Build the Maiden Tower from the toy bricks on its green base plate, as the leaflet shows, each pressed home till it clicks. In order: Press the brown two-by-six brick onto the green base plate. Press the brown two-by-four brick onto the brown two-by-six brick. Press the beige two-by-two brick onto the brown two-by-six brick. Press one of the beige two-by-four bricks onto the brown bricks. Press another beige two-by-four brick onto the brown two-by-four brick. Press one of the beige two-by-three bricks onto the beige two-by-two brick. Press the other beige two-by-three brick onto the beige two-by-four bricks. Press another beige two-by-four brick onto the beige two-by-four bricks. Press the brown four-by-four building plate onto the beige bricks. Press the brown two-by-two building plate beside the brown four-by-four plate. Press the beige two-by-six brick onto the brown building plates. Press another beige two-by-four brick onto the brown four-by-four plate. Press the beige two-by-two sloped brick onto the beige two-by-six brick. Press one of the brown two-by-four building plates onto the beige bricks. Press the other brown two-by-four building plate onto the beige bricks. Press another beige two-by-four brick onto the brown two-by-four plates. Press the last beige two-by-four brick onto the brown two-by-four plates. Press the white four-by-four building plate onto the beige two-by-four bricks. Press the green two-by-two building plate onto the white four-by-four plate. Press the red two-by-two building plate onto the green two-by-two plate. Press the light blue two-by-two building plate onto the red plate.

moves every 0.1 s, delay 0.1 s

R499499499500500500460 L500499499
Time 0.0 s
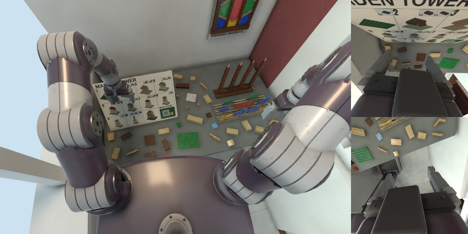C562 R604653329500600499600500507094e569549291 L431676363500600500600500507094e439564320

R494501504500499500460 L500494492
R486505511500498500460 L501486481500499500500
R475510520500495500485 L501475468500497500500
R466516528501493500500 L502466458500495500500
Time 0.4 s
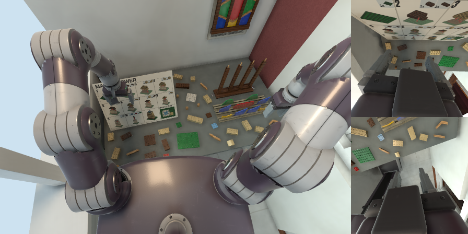C562 R600655332500600499600500509043e568549293 L431673358500600500600500508094e439561317

R461519533501490500500 L502460452500493500500
R459521535501488500500 L502457450499492499500
R457522537501486500500 L503457451499493499500
R457522537501485501500 L503461454499494500500
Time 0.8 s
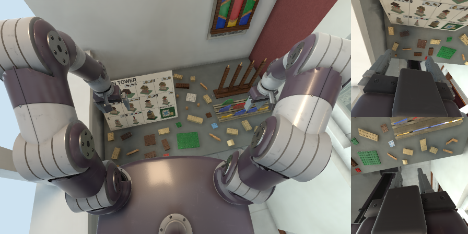C562 R584664347501600498597500524043e564554303 L433656339500600501598500518094e441545299

R457522538501484501500 L502468460499495500500
R457523538502484501500 L501477468
R457522537502485501500 L501487480498498499500
R456522538502486500500
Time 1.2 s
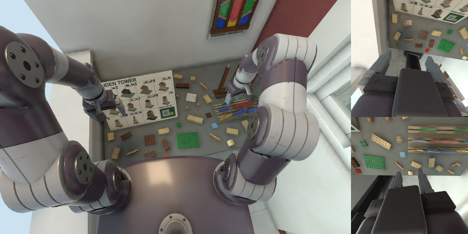C562 R566673363500600499589500545043e556563316 L434644324500600501597500523094e444535280

R459521536501488500500
R463519532501491501500
R469515527502493501500 L500499498
R476509519502495501500
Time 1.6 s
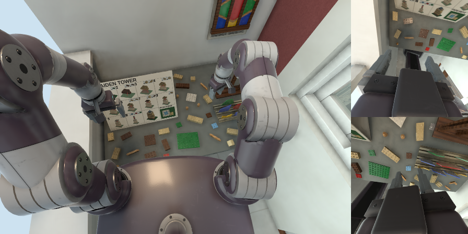C562 R550682377501600499581500558043e548575327 L434644323500600500597500524094e445534277

R486504511
R494501505
hold
hold
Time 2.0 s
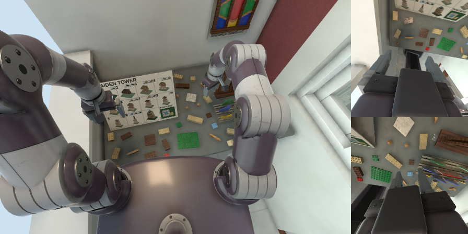C562 R545684382500600500579500561043e544580330 L434644323501600500597499524094e445534277

hold
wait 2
R501498498 L500498498
hold
hold
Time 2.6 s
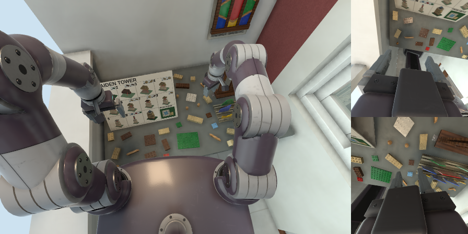C562 R545684382500600500579500561043e544579330 L434643322501600500597500524094e445534277

hold
hold
B500497503
B501491511
B503482521
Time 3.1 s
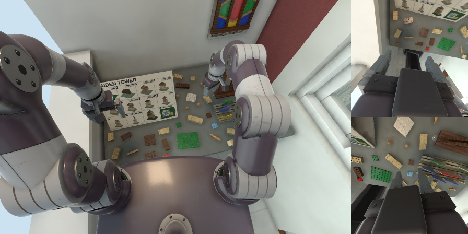C562 R546684382500600500579500561043e545579330 L434643322501600500597499524094e445534277

B504472532
B505463543
B507455553
B509449560
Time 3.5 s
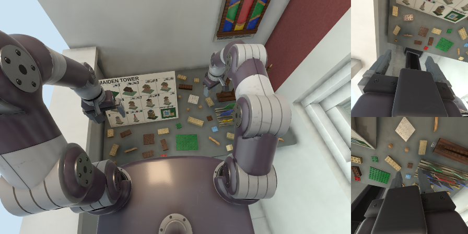C562 R546684382500600500579500561043e546579330 L435643323501600500597499524094e446534277

B510442568
B511438573
B512435577
B513432580
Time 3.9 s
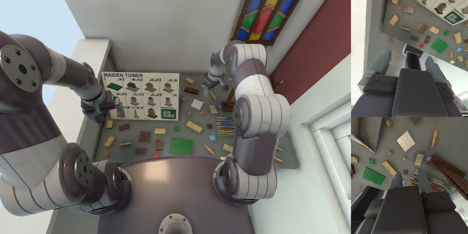C562 R546684382500600500579500561043e545579331 L434643323501600500597499524094e445534278

B514430582
B514430583
B513432580
B511436575
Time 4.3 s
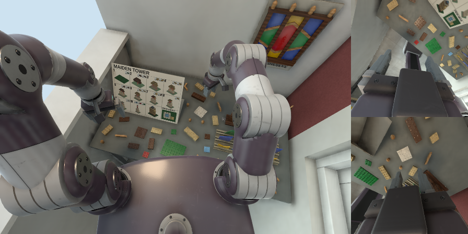C561 R545684382500600500579500561043e544579331 L434643323501600500597499524094e445534278

B511439571
B510446564
R498499499 B508452557
B506458549
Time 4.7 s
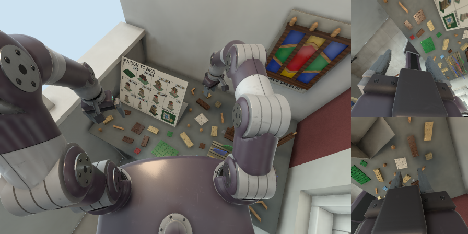C562 R545684382500600500579500561043e543579330 L434643323500600500597500524094e444534277

B505466540
B504476529
B502485518
hold
